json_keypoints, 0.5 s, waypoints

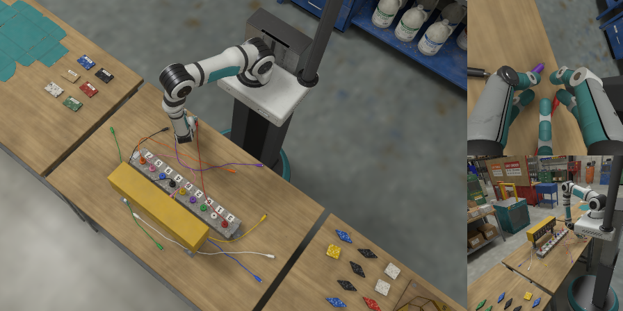R 246 -228 65, -53 -45 -72, -45 86 -21, 32, tips 0 -24 147, 23 -7 147, 15 20 147, -14 19 147, -23 -7 147. Base. Camera 1022 525 1965, -37 -22 -90, -61 79 6
{"arm": {"points": [309.6, -173.7, 151.0, 258.3, -250.8, 70.3, 234.6, -205.8, 59.2], "thumb": [0.0, -23.6, 146.6], "index": [22.8, -7.4, 147.1], "middle": [14.7, 19.8, 146.8], "ring": [-13.9, 19.3, 147.2], "little": [-22.9, -7.1, 147.2]}, "base": [0.0, 0.0, 0.000]}

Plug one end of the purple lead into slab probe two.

{"arm": {"points": [316.5, -189.0, 141.1, 260.8, -258.5, 58.6, 244.8, -226.7, 50.6], "thumb": [0.0, -19.3, 144.8], "index": [16.3, -5.2, 143.9], "middle": [10.8, 14.9, 143.9], "ring": [-10.0, 13.5, 144.1], "little": [-16.3, -5.3, 144.0]}, "base": [0.1, -0.1, 0.000]}
